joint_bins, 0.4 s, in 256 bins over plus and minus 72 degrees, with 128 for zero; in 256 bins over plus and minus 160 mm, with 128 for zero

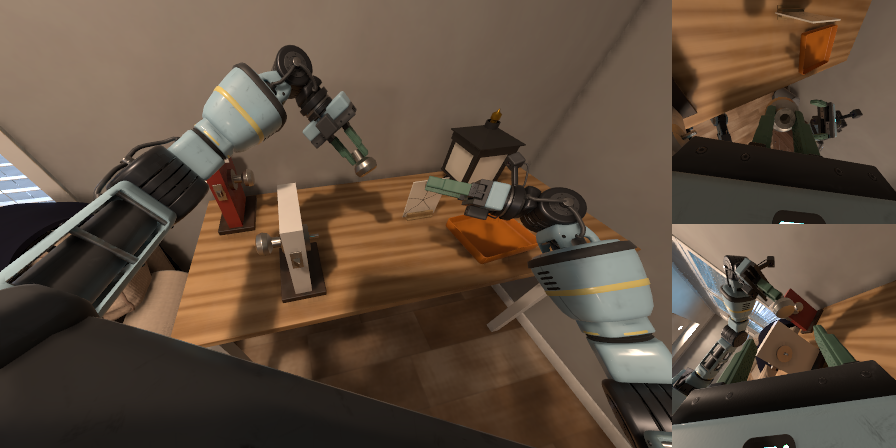R joints 61 27 -28 86 -65 58 -22, 577 -86 295, 19 98 -2, 76 -16 -63, 80. L joints 100 21 -56 57 -78 88 44, 622 86 318, 0 -68 -73, 15 -72 67, 24. Torso joints 474. Base. Camera 146 20 576, 68 17 -71, 24 -97 0

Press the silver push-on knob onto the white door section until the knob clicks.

134 122 127 124 122 130 105 186 126 128 129 136 129 118 161 1 128 128 128 128
